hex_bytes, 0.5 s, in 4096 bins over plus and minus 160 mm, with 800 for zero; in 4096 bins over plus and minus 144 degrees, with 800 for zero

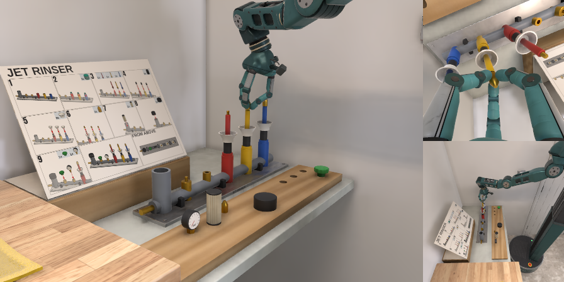R 107 183 1146, -26 97 0, -96 -26 -3, 9, tips 0 -12 150, 11 6 150, -13 7 151. Base. Camera 382, 0 25 97, 100 0 0

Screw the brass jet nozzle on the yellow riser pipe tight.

81380B809800723B45D50800800800800800800800800800800800800
